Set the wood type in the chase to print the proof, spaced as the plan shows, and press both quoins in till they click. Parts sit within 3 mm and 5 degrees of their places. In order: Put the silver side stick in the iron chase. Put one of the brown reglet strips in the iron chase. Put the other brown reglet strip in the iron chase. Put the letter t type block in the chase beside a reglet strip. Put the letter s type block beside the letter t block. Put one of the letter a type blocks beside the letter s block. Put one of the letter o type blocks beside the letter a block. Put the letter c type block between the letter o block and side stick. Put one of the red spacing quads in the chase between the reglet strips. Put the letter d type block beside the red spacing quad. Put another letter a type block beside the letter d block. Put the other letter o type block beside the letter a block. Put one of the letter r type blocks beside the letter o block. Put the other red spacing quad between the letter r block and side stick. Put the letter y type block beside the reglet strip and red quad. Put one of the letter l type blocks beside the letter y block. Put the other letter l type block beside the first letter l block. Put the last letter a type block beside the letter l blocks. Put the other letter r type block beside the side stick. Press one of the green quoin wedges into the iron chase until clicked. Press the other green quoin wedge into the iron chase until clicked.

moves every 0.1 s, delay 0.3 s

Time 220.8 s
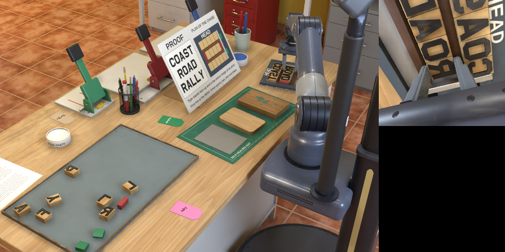C536 R615798776500600499406500534041e611711696

hold
hold
R500499499
hold
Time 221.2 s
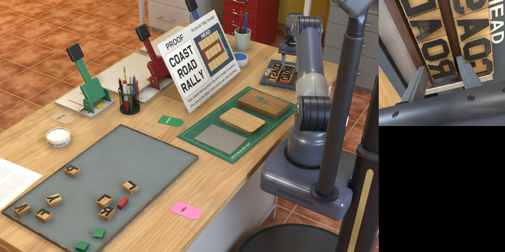C536 R615798776500600499406500534046e610711696

hold
R500493499
R499486498
R496480495500499500500
R492479488500498500500
R483481476501495500500
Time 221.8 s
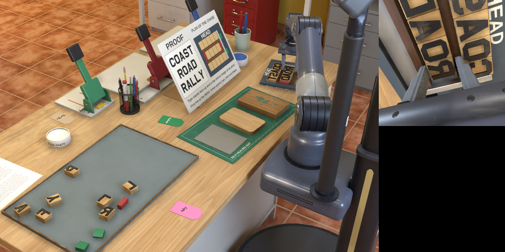C536 R615796776500600499406500534046e610710695

R473485464500493500500
R466489455500492500500
R463493451500491500500
R463494450500490500500
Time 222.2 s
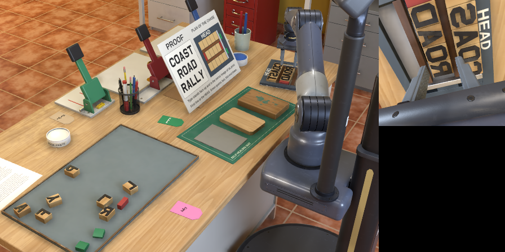C536 R609788768500600500404500528046e607696688

R463495451499490500503
R464495451499491500500
R463496450500491500500
R463495450500490500500
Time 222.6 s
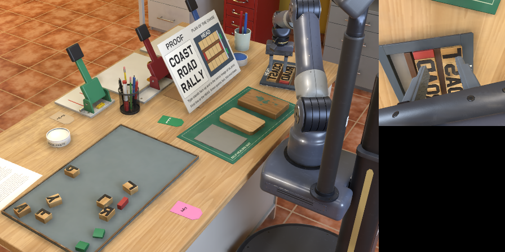C536 R593785747500600500401500515046e599680674

R463495450499490500500
R463496451499491500500
R462496450499490501503
R463496451499490501500
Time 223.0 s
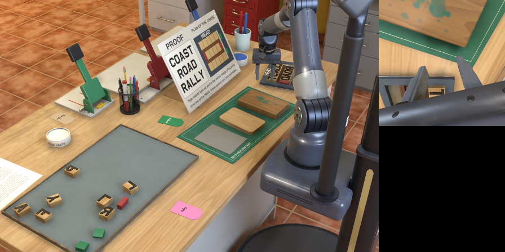C536 R577783726501600501400501500049e592670660

R463497451500491500500
R462497451500491500500
R463498451499490501500
R464499452499490501500
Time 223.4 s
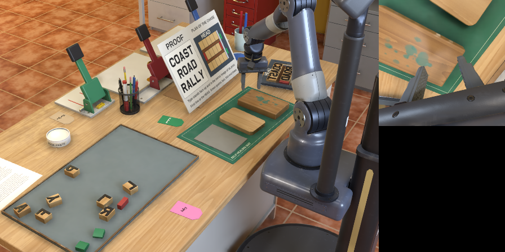C536 R560781704501600500401501485052e587664646

R463499452499491500500
R462499451499491500500
R462500450499490501503
R462500451500490501500
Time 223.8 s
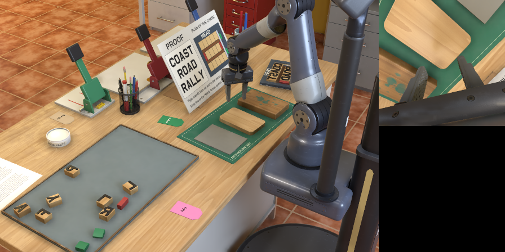C536 R544781682501600500404501471052e583662636

R462500452500491501500
R461500452499491501500
R462501452499490500500
R461502450499490500500
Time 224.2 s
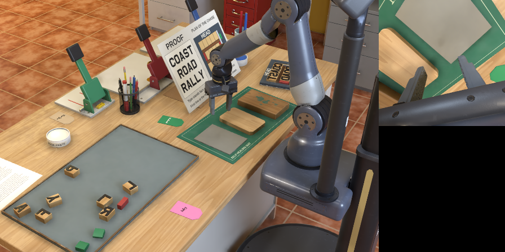C536 R528781660501600501410501457055e577661628

R462502451499491501500
R462502452499491501500
R462502452499490500500
R461503451499490500500
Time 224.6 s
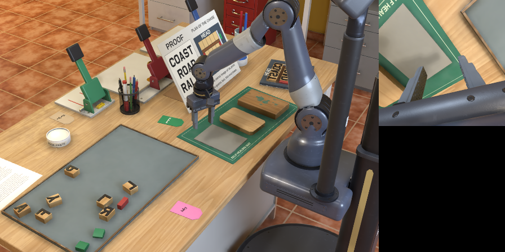C536 R511781639501600501417501444055e569664621

R462503452500491501500
R462503452500491501500
R462503452499490501500
R462503451499490500500
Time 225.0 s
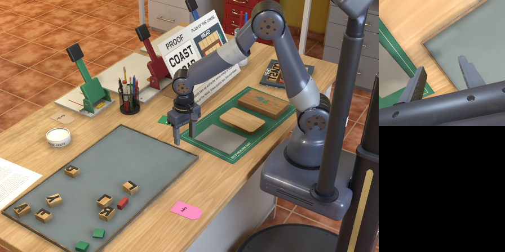C536 R495783617501600501426501433055e558669613

R463503452499491500500
R462504451499490501500
R463504451500490501500
R464503452500491500500
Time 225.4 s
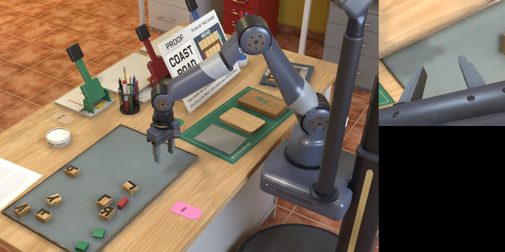C536 R479784595501600501436501423055e546678603

R465503454499491500500
R468503459499492501500
R474503466500493501500
R483502477500495501500
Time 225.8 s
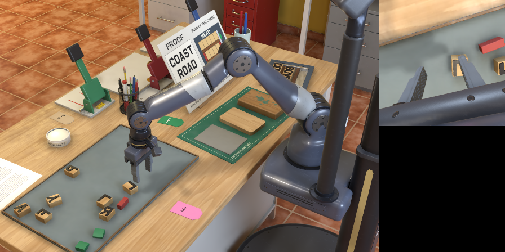C536 R462786574501600501448501414055e534693592

R490501486499497501500
R495499494
hold
hold
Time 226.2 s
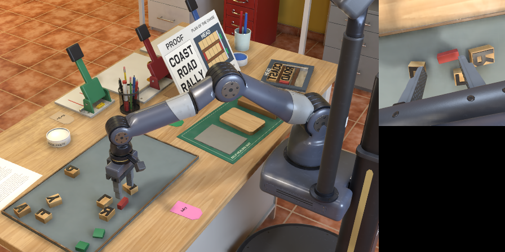C536 R452788561500600501457501410055e529704586

hold
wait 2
R502499502
hold
R502499501
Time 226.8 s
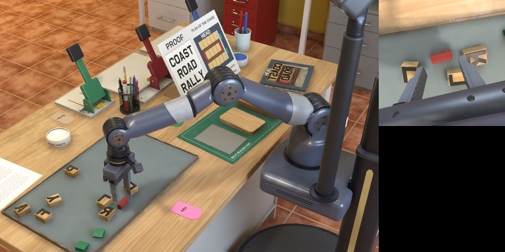C536 R451788560500600500457500410055e529705586

hold
hold
R501504500500501500495
R501510499500502500500
R501514499
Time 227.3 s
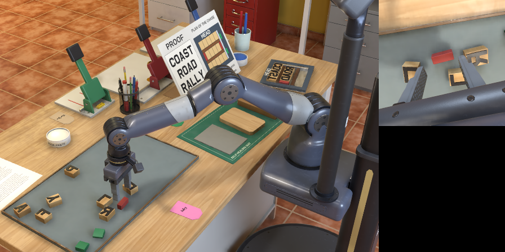C536 R452788560500600500457500410055e529704586

R501514499500501500500
R501512500
R501509500
R501506501
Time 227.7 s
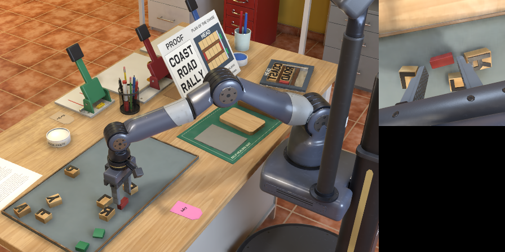C536 R452794559500600500455500411050e528707586

R501504501
hold
R501499500
R501499500500500500485
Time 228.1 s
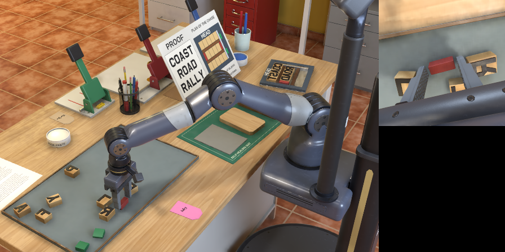C536 R452797559500600500455500411050e527708586

hold
hold
hold
hold
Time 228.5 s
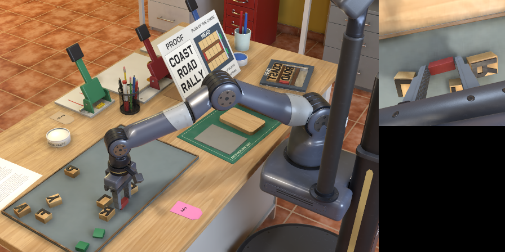C536 R452797559500600500455500411041e527709585

hold
R501492500
R501486500
R502479502
R505477505500501500500
R512478515500503500500
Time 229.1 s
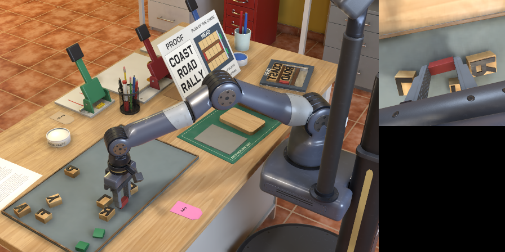C536 R452794559500600500455500411041e527707586

R520482526500505500500
R529486538500507500500
R535489546500508500500
R538491550500509500500
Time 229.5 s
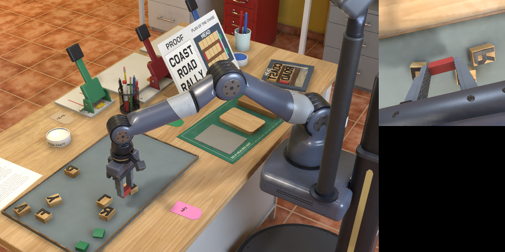C536 R456786566500600500451500413041e532697590

R539493550500510499500
R539495550501510499500
R539495551501510500500
R539496551500510500500
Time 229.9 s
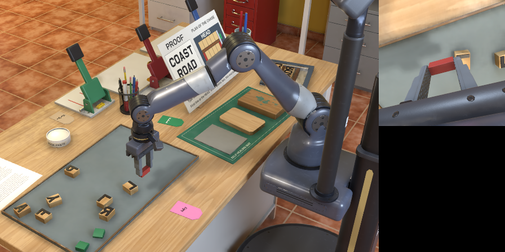C536 R471782586500600499440500420041e544680601

R539497551500509499500
R539497550501509499500
R538497551501510500500
R538498551500510500500
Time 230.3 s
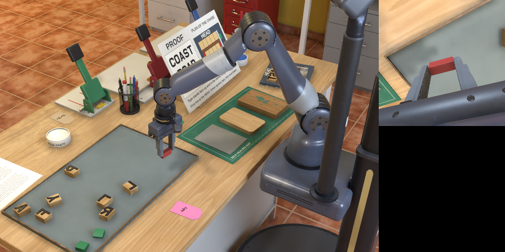C536 R488780609500600499429500430041e556670611

R538499550500509499500
R538499550501509500500
R538498550501509500500
R539498551501510499500
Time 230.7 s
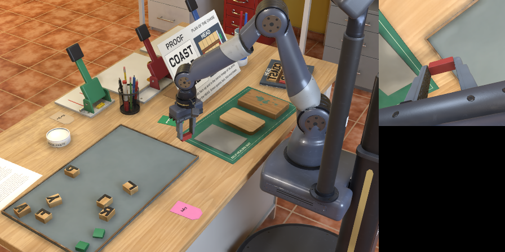C536 R505780631500600499419500441041e567664619

R538499551501510499500
R537500551500509500500
R538500551500509500500
R539499552501510500500
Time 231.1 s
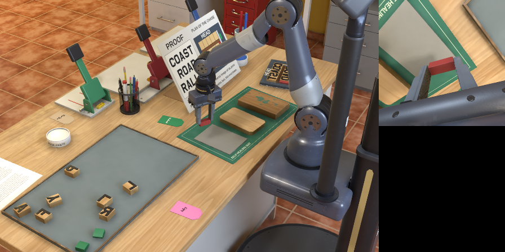C536 R521779653500600500411500454041e576661626

R537499551501510499500
R537500550501509499500
R537501551501509499500
R538501552501510500500
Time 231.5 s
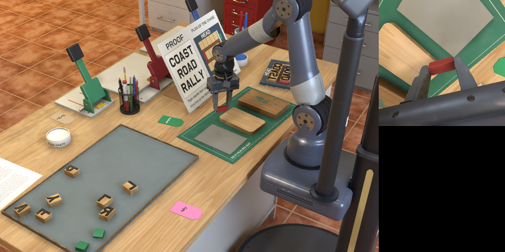C536 R539779678500600499405500469041e582661634

R537501551500510500500
R537501551500509499500
R537502551501509499500
R537502551501509499500
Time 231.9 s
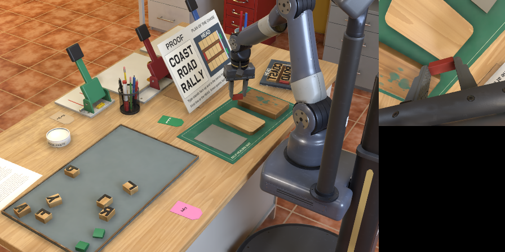C536 R554780697499600500402499482041e587663644

R538502552500510499500
R537503551500510500500
R537504551501509500500
R537504550501509500500
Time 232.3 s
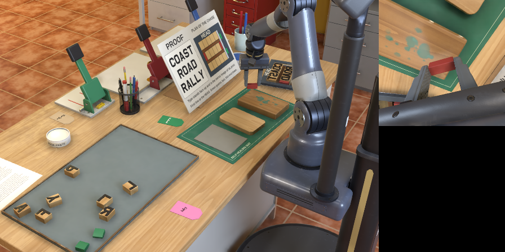C536 R570781719500600499400500496041e591669657

R537504550501510499500
R538504551500510499500
R537505550500509500500
R537506550501509500500
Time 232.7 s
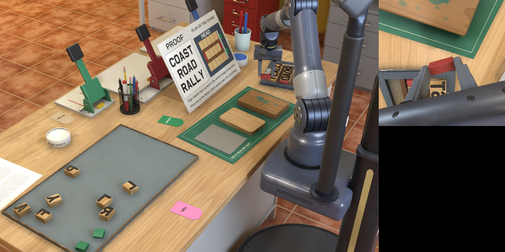C536 R587783742500600500401500511041e597678671

R536506548501509500500
R533506543501509500500
R527506535501507500500
R518503524501505499500
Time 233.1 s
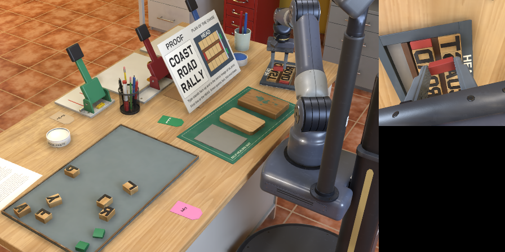C536 R603785764500600499403500525041e604693686

R510502514500503499500
R504500506
hold
hold
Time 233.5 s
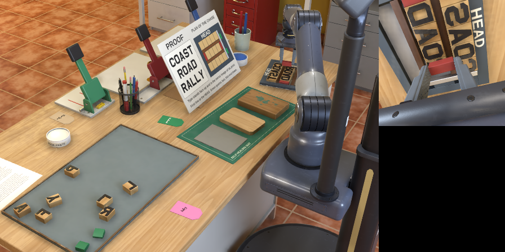C536 R611787775500600499405501532041e609706693

hold
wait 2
R499499498
hold
hold
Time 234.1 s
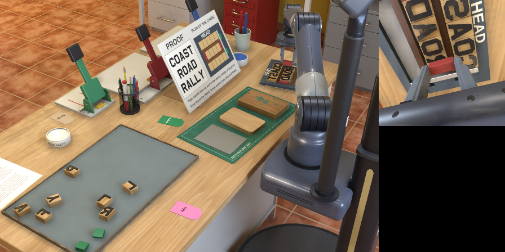C536 R612788776501600499405501533041e609707694

hold
B500496500
B501487500
B501479500
B501480500
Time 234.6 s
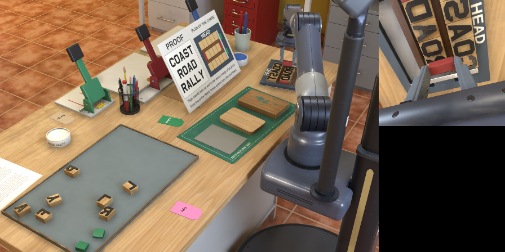C536 R612788775501600499405501533041e609706694

B501489500
hold
R498498497501500500500
hold
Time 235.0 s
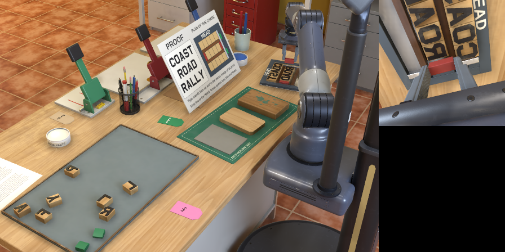C536 R616788782500600499405501533041e613706701

hold
hold
hold
R503501499
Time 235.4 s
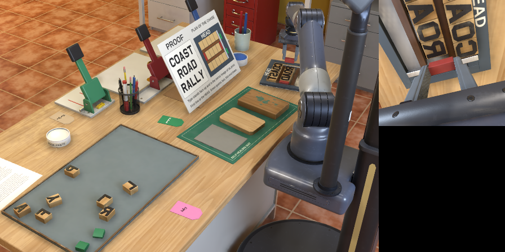C536 R615788782500600500405500533041e612706700

R506503500
R507504500500501500500
R505504500
R503504500
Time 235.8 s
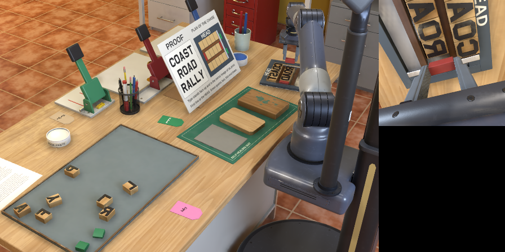C536 R617789782500600500405500533041e613706700

R501505499
R500507499
R500508499
R500509499
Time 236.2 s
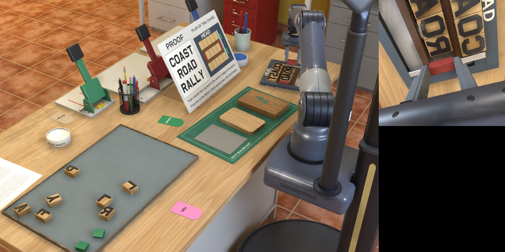C536 R618791782500600500406500533041e614708701

R500509499
R499509500
R497507499
R497505499
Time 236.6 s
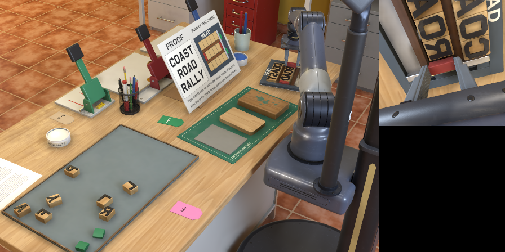C536 R618795782500600500406500533041e614709702

R498502499
hold
hold
R499499498500500501510
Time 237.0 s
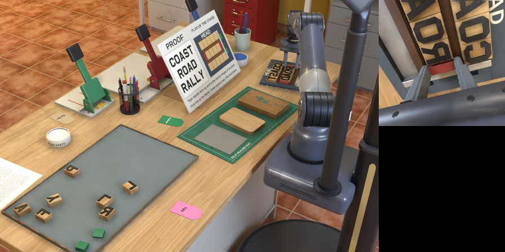C536 R617798782500600500406501533041e613711702

R499499498500500501505
R500499499500500500500
hold
hold
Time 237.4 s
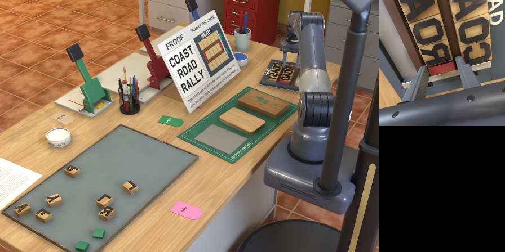C536 R617798782500600500406500534047e614710702

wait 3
R500493499
R500486498
R497481495500502500500
R491479488500504500500
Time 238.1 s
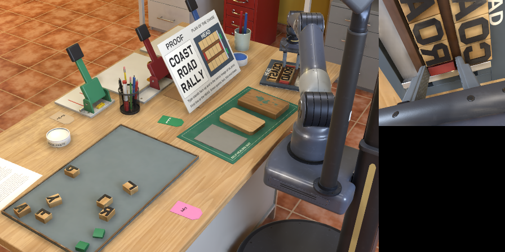C536 R617797782500600500406500533046e613710702

R481481476500508500500
R472485464500512500500
R466490456500515500500
R463494452500517500503
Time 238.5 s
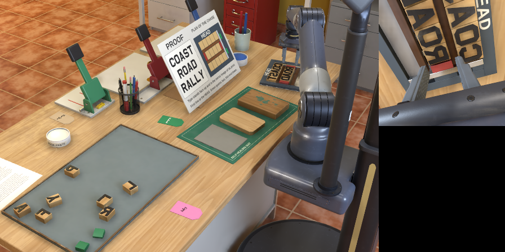C536 R611788775500600500409500542046e611700697

R461496450499517500500
R461496450499517500500
R461496450500517500500
R461496450500517500500
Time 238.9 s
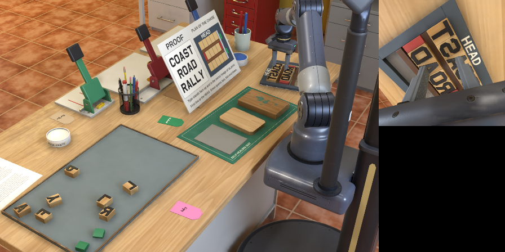C536 R595786754500600500422500563049e604683684

R460496450499518501500
R461497453499517501500
R459497453500517500503
R457498454500518500500
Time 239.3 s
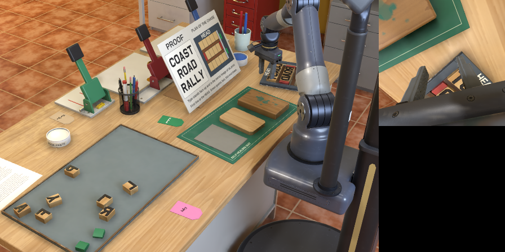C536 R580784735500600500439500579049e596673671

R456498456499518501500
R456499458499517501500
R453499458500518500500
R454500460499518500500
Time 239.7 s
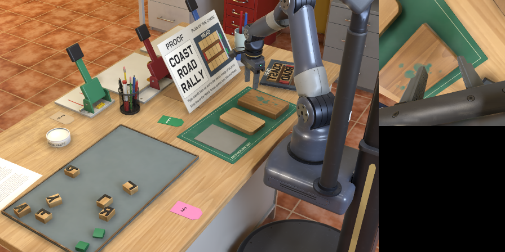C536 R561783715500600500462500593052e589667659

R453500460499517501503
R452500461500517501500
R451500462500518501500
R450501463499518501500
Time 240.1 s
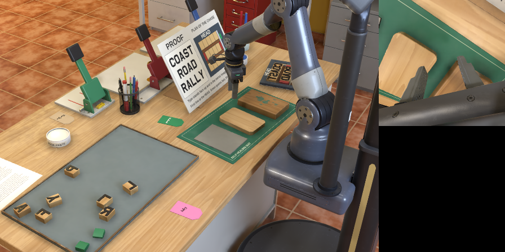C536 R541783697501600500488500599052e581666651

R449501463499518501500
R449502464499518500500
R449502465499517500500
R449501465500517501500
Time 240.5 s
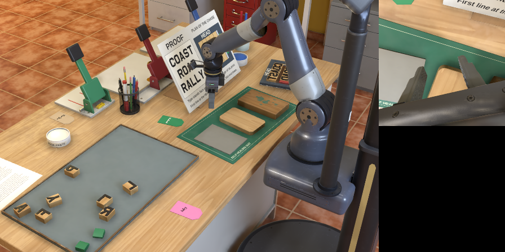C536 R516784678500600500518500598055e571668645

R449501466500518501500
R448502466499518501500
R447502467499517501500
R448502468500517501500
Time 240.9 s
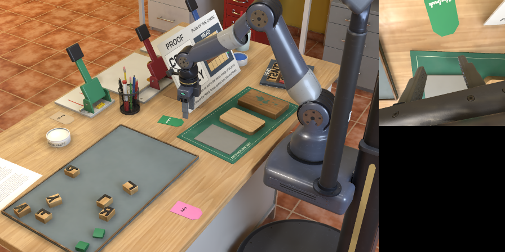C536 R497785664501600500540499592055e559673639

R448502468500518501500
R447502468500518500500
R448502469499517500500
R449503469499517501500
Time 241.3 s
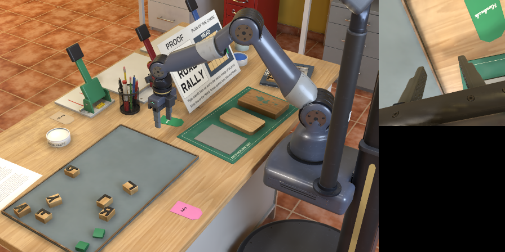C536 R473786650500600500563500578055e545684633

R456502473500514501500
R463501478500512501500
R474500485500509501500
R486500492500505501500
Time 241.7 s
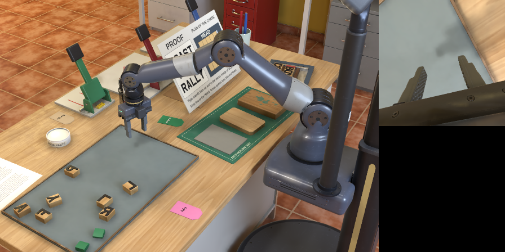C536 R452787636501600500580499560055e531700628

R494499497
hold
hold
hold
